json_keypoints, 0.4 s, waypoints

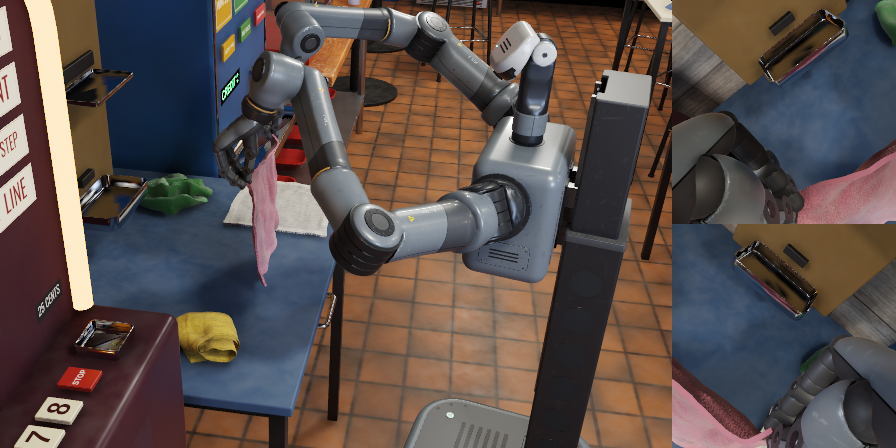R 574 61 1040, -20 -4 -98, 96 22 -20, 0, tips 16 41 123, 24 51 125, 6 44 123, -13 48 121. L 529 276 1038, -20 -6 -98, -95 -23 21, 0, tips 14 -45 123, 24 -49 124, 6 -53 127, -13 -47 121. Base. Camera -99 1521 1705, 29 -83 -48, -94 -35 3
{"right": {"points": [598.1, 66.3, 1157.6, 564.9, 59.0, 1042.1, 584.0, 63.3, 1038.1], "thumb": [15.7, 40.7, 123.3], "index": [23.8, 50.7, 125.0], "middle": [5.6, 44.2, 123.2], "ring": [-12.6, 47.8, 121.1]}, "left": {"points": [553.0, 282.8, 1155.6, 519.8, 273.9, 1040.2, 538.8, 278.6, 1036.1], "thumb": [13.9, -44.6, 123.1], "index": [23.6, -48.9, 124.0], "middle": [5.6, -52.9, 126.8], "ring": [-12.6, -47.5, 120.5]}, "base": [0.0, 0.0, 0.000]}

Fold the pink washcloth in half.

{"right": {"points": [569.3, 58.3, 1135.3, 535.8, 50.9, 1019.8, 555.4, 55.3, 1015.7], "thumb": [21.5, 73.0, 106.6], "index": [21.8, 29.1, 114.1], "middle": [5.6, 36.9, 118.6], "ring": [-13.1, 47.9, 121.1]}, "left": {"points": [524.8, 277.0, 1132.6, 491.6, 268.0, 1017.2, 510.6, 272.7, 1013.1], "thumb": [21.2, -76.8, 106.3], "index": [22.7, -32.3, 115.5], "middle": [5.6, -37.9, 118.7], "ring": [-12.2, -48.1, 121.4]}}
